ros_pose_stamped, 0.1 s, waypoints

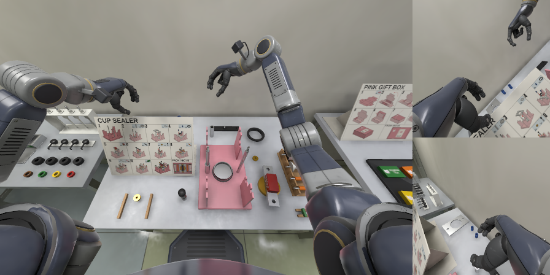R 642 -34 1066, -26 46 -85, 87 49 0, 50, tips 15 14 124, 24 79 126, 7 79 125, -10 40 66, -21 39 59. L 502 272 1095, 25 -7 -97, -93 25 -26, 38, tips 15 -20 124, 23 -73 126, 6 -73 125, -10 -41 66, -21 -39 59. Base. Head 0 52. Camera 110 3 1412, 61 0 -79, 0 -100 0
right_pose: {position: {x: 0.6416, y: -0.0340, z: 1.0658}, orientation: {x: -0.483, y: -0.831, z: -0.139, w: 0.239}}
right_gripper: {position: 0.0498}
right_thumb: {thumb_x: 0.0152, thumb_y: 0.0144, thumb_z: 0.1243}
right_index: {index_x: 0.0238, index_y: 0.0791, index_z: 0.1257}
right_middle: {middle_x: 0.0065, middle_y: 0.0792, middle_z: 0.1255}
right_ring: {ring_x: -0.0103, ring_y: 0.0401, ring_z: 0.0659}
right_little: {little_x: -0.0211, little_y: 0.0395, little_z: 0.0593}
left_pose: {position: {x: 0.5023, y: 0.2720, z: 1.0948}, orientation: {x: -0.602, y: 0.787, z: -0.104, w: 0.079}}
left_gripper: {position: 0.0384}
left_thumb: {thumb_x: 0.0149, thumb_y: -0.0199, thumb_z: 0.1243}
left_index: {index_x: 0.0234, index_y: -0.0735, index_z: 0.1258}
left_middle: {middle_x: 0.0064, middle_y: -0.0731, middle_z: 0.1253}
left_ring: {ring_x: -0.0099, ring_y: -0.0406, ring_z: 0.0658}
left_little: {little_x: -0.0214, little_y: -0.0389, little_z: 0.0594}
base: {forward: 0.0000, left: 0.0000, turn_left: 0.000}
head: {pan: 0.000, tilt: 0.908}

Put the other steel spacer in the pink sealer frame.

right_pose: {position: {x: 0.6408, y: -0.0352, z: 1.0426}, orientation: {x: -0.483, y: -0.831, z: -0.140, w: 0.237}}
right_gripper: {position: 0.0494}
right_thumb: {thumb_x: 0.0153, thumb_y: 0.0139, thumb_z: 0.1244}
right_index: {index_x: 0.0238, index_y: 0.0788, index_z: 0.1252}
right_middle: {middle_x: 0.0065, middle_y: 0.0786, middle_z: 0.1250}
right_ring: {ring_x: -0.0105, ring_y: 0.0402, ring_z: 0.0660}
right_little: {little_x: -0.0212, little_y: 0.0394, little_z: 0.0597}
left_pose: {position: {x: 0.5017, y: 0.2707, z: 1.0955}, orientation: {x: -0.603, y: 0.787, z: -0.105, w: 0.079}}
left_gripper: {position: 0.0383}
left_thumb: {thumb_x: 0.0151, thumb_y: -0.0197, thumb_z: 0.1242}
left_index: {index_x: 0.0234, index_y: -0.0736, index_z: 0.1259}
left_middle: {middle_x: 0.0065, middle_y: -0.0732, middle_z: 0.1253}
left_ring: {ring_x: -0.0099, ring_y: -0.0406, ring_z: 0.0651}
left_little: {little_x: -0.0212, little_y: -0.0388, little_z: 0.0594}
base: {forward: 0.0001, left: 0.0002, turn_left: 0.000}
head: {pan: -0.003, tilt: 0.906}
